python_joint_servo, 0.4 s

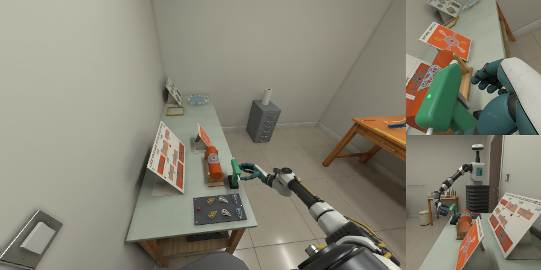R joints -3 50 72 134 -37 -14, 460 -418 113, 43 83 -34, 88 -47 -3, 74, tips 15 2 125, 21 92 126, 4 91 125, -12 92 121, -27 91 109. Torso joints 433. Base. Camera 73 -36 769, 75 -27 -61, -34 -94 0
arm.servo_j([-0.060, 0.864, 1.249, 2.337, -0.638, -0.245])
arm.gripper.move(0.074)
arm.move_thumb(0.015, 0.002, 0.125)
arm.move_index(0.021, 0.092, 0.126)
arm.move_middle(0.004, 0.091, 0.125)
arm.move_ring(-0.012, 0.092, 0.121)
arm.move_little(-0.027, 0.091, 0.109)
torso.move(0.433)
base.move(0.000, 0.000, 0.000)

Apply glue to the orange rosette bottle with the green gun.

arm.servo_j([-0.029, 0.793, 1.274, 2.211, -0.612, -0.186])
arm.move_thumb(0.015, 0.003, 0.124)
arm.move_little(-0.027, 0.094, 0.107)
